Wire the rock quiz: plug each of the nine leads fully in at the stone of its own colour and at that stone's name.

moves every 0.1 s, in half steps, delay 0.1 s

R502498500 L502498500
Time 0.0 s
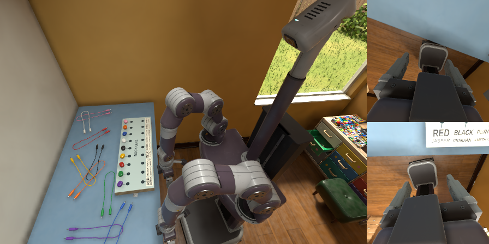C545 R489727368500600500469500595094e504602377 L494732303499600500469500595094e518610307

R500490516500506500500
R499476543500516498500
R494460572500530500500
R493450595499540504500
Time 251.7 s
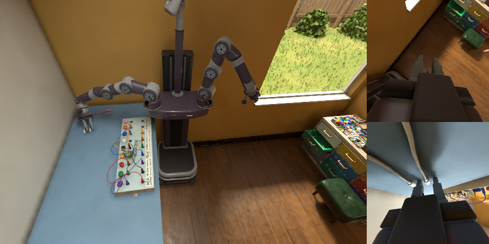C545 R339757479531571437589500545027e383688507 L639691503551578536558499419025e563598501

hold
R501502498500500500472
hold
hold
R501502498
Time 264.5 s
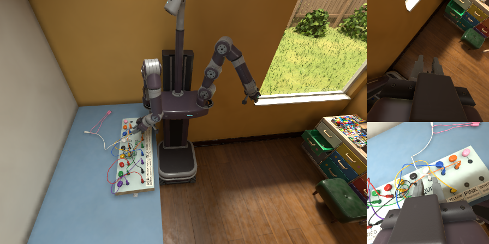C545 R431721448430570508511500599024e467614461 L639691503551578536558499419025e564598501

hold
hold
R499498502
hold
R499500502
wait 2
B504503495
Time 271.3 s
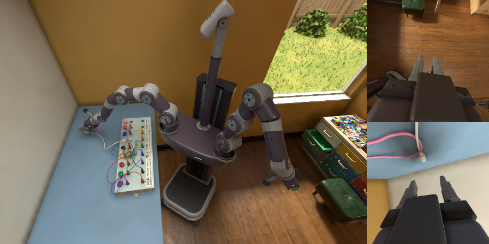C545 R332741474419558511487500401060e425657458 L639691343563578499500499400025e577598386

hold
hold
R504498498
R506498497
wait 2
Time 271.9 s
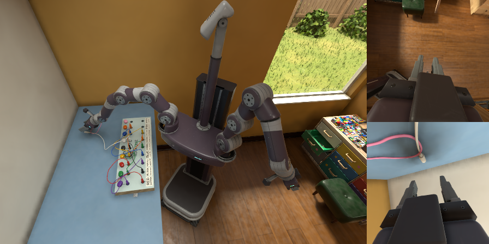C545 R333741473419558511487500401060e425657458 L639691343563578499500499400025e577598386

hold
R504518502500498500467
R506540501500496500500
R506552501500494502500
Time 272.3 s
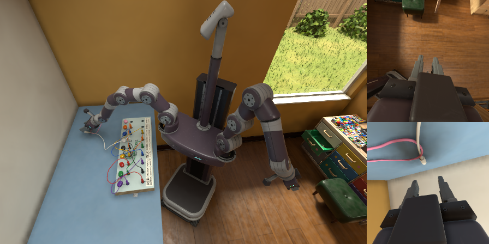C545 R333746474419558510488500401027e424660458 L639691343563578499500499400025e577598386

R502550500
R504540500500498500500
R504526500
R502516500
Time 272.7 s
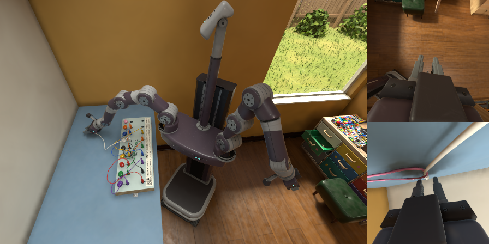C545 R333755474419558508491500400027e422667459 L639691343563578499500499400025e577598386

R500510500
R502508500
R502506500
hold
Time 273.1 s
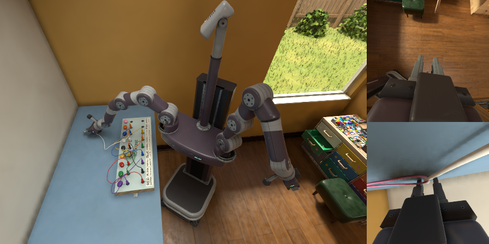C545 R333756474418557508491500400027e422669460 L639691343563578499500499400025e577598386

hold
hold
R502504500500500498472
R500502500
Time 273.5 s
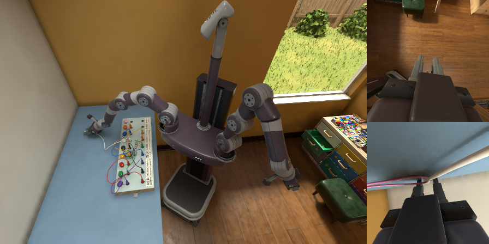C545 R334756474418557508491500400016e422668460 L639691343563578499500499400025e577598386

R500502500
hold
hold
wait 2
R506472501494504501500
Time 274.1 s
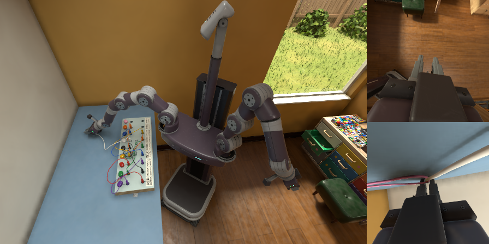C545 R333756474418557508491500400011e422668460 L639691343563578499500499400025e577598386

R518444502484510502500
R541430507466522502500
R568436512450534500500
R584442514441542497500
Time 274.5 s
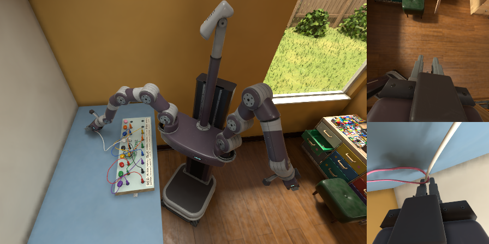C545 R342744475419558507476478405011e427654461 L639691343563578499500499400025e577598386

R591448517441546495500
R591450519441548497500
R593448519443548499500
R593446517444548501500
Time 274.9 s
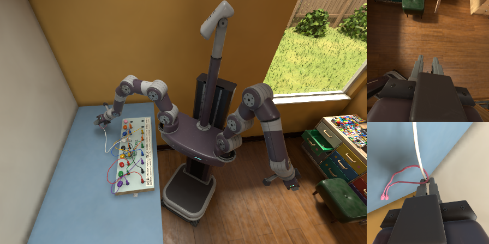C545 R358735479422562508451447430011e435642462 L639691343563578499500499400025e577598386

R591448519444550505500 L502500500
R589458522444552507500
R587468522447554508500
R587476520449554510500
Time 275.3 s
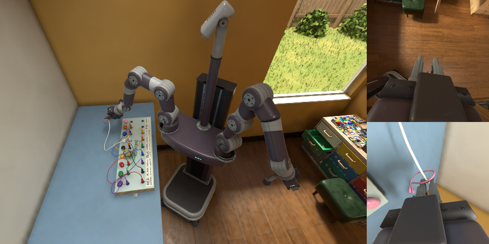C545 R379725483423562512437425484011e450626463 L639691343563578499500499400025e577598386

R585482520449554512500
R583482522449556514500
R581482523452556516500
R579484523454556518500e531478504
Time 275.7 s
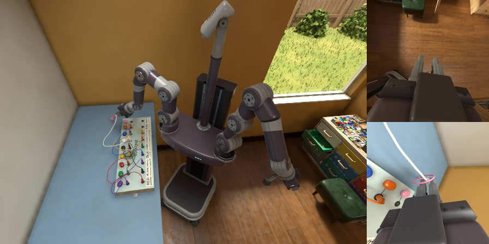C545 R397721488423560520448422535011e460621464 L639691343563578499500499400025e577598386

R577486521454558518500e520478514 Le503496494
R575490519454558516500e516478514 Le502500498
R573496518454558516500e523484507
R569496518454558516500e526486501
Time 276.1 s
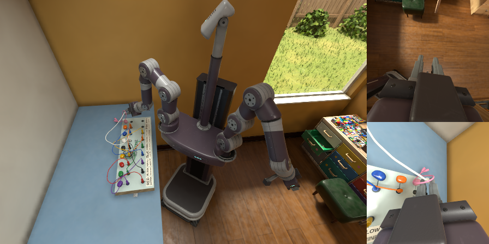C545 R412719492426560531480436574011e464617466 L639691343563578499500499400025e577598385

R568500516454558516500e523488503 Le498502502
R566502514455560515500
R562506517455560515500
R558510517455560515500
